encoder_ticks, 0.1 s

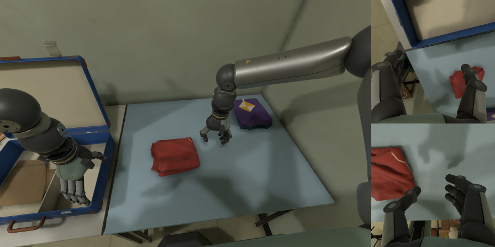R joints 109 31 -125 104 -62 10 -111, 519 -181 869, -1 1 -100, 1 -100 -1, 51, tips 0 -35 145, 23 34 147, 0 34 147, -23 34 147. L joints 119 59 -120 138 -76 6 -31, 369 266 931, 0 0 -100, 95 -30 0, 122, tips 0 71 145, 23 -69 147, 0 -69 147, -23 -69 147. Torso joints 707. Base. Head -7 49. Camera 132 -9 1431, 65 -8 -75, -12 -99 0
3284,2404,624,3230,1346,2160,790,51,0,-35,145,23,34,147,0,34,147,-23,34,147,3403,2715,679,3623,1186,2115,1694,122,0,71,145,23,-69,147,0,-69,147,-23,-69,147,707,0,0,2048,1970,2603

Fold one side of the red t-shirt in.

3271,2375,639,3218,1349,2160,807,47,0,-33,145,23,32,147,0,32,147,-23,32,147,3403,2715,679,3623,1186,2115,1694,123,0,71,145,23,-68,147,0,-69,147,-23,-68,147,708,0,0,2048,1971,2602
